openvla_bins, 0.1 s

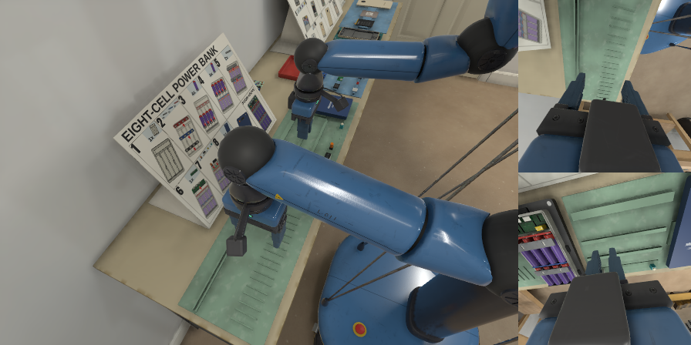R 126 -115 790, 6 61 79, 42 -74 53, 18. L 0 112 542, 7 61 79, 90 30 -31, 69. Base. Camera 626, -7 -61 -79

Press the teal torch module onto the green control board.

142 120 133 128 128 128 48 128 128 128 128 128 128 187 128 128 128
